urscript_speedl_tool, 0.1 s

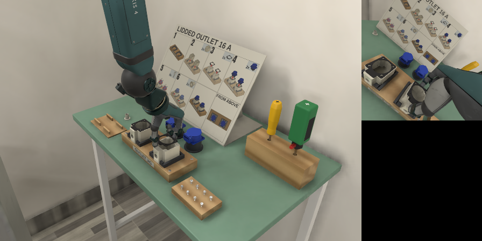R -37 515 712, -13 99 -1, 77 10 63, 33, tips 15 12 125, 15 78 126, 6 43 72. Base. Camera 608, 0 54 84, 100 -1 0

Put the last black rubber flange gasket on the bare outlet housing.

speedl(in_tool([0.006, -0.006, 0.011, 0.00, 0.00, 0.00]), a=5)
rq_move(170)
set_thumb([0.000, 0.000, 0.000])
set_index([0.000, 0.000, 0.000])
set_middle([0.000, 0.000, 0.000])
set_base([0.000, 0.000, 0.00])
